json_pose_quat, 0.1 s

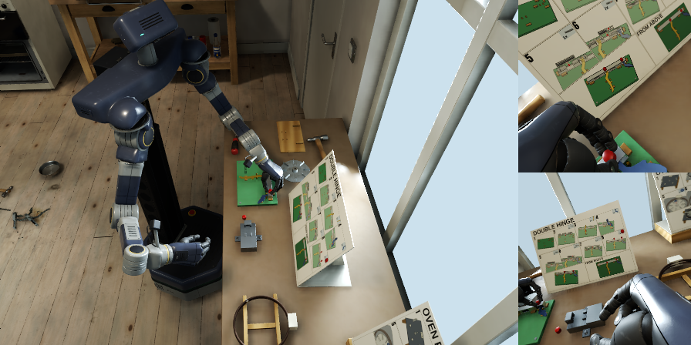R 386 -369 1040, -7 82 -57, 100 8 0, 9, tips 15 30 124, 15 64 125, 6 43 74, -10 41 66, -21 40 59. L 485 21 901, -1 -21 -98, -99 -10 3, 8, tips 15 -32 124, 24 -54 125, 6 -57 126, -10 -42 57, -21 -41 52. Base. Camera 807 -908 2077, -25 63 -74, 93 37 0
{"right": {"position": [0.386, -0.369, 1.040], "rotation": [0.340, -0.600, -0.653, -0.313], "gripper": 0.009, "thumb": [0.015, 0.030, 0.124], "index": [0.015, 0.064, 0.125], "middle": [0.006, 0.043, 0.074], "ring": [-0.010, 0.041, 0.066], "little": [-0.021, 0.040, 0.059]}, "left": {"position": [0.485, 0.021, 0.901], "rotation": [0.080, 0.738, -0.667, 0.066], "gripper": 0.008, "thumb": [0.015, -0.032, 0.124], "index": [0.024, -0.054, 0.125], "middle": [0.006, -0.057, 0.126], "ring": [-0.010, -0.042, 0.057], "little": [-0.021, -0.041, 0.052]}, "base": [0.000, 0.000, 0.000]}

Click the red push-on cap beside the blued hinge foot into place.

{"right": {"thumb": [0.015, 0.029, 0.124], "middle": [0.006, 0.044, 0.075], "little": [-0.022, 0.040, 0.059]}, "left": {"position": [0.484, 0.021, 0.898], "rotation": [0.081, 0.737, -0.667, 0.065], "gripper": 0.000, "thumb": [0.016, -0.042, 0.121], "index": [0.023, -0.050, 0.124], "middle": [0.006, -0.049, 0.122], "ring": [-0.011, -0.042, 0.056], "little": [-0.021, -0.041, 0.051]}}
